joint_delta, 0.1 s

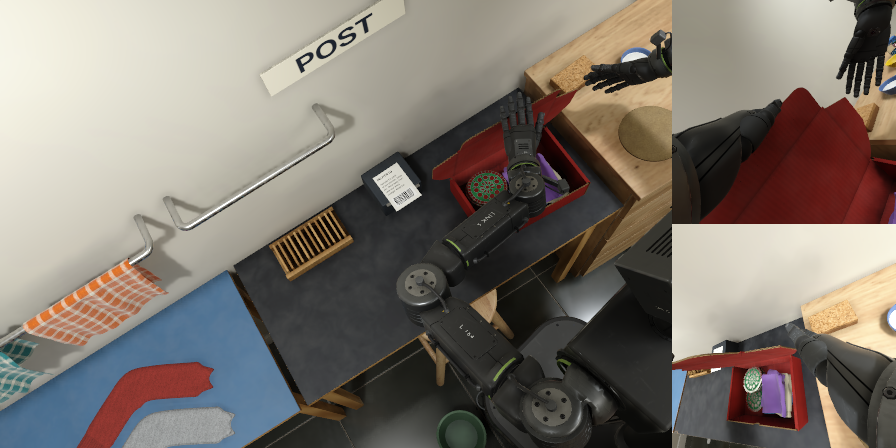R joints 21 95 -51 92 156 -43 19, 431 -419 253, 7 94 -34, 73 -28 -62, 25, tips 47 87 62, 23 121 81, 4 128 85, -15 121 82, -34 104 71. L joints 72 3 -97 96 0 -51 79, 491 -224 265, 43 -36 -83, -56 61 -56, 24, tips 46 -87 62, 22 -118 84, 4 -129 85, -15 -122 82, -33 -103 72. Torso joints 819. Base. Camera 138 340 1502, 38 -10 -92, -67 -72 -19

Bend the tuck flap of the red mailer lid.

R500499500499499499500501t500500500i500499501m500500500r500500500l500501499 L498493501480499513499501t500500500i501497496m500500500r501500500l500499498
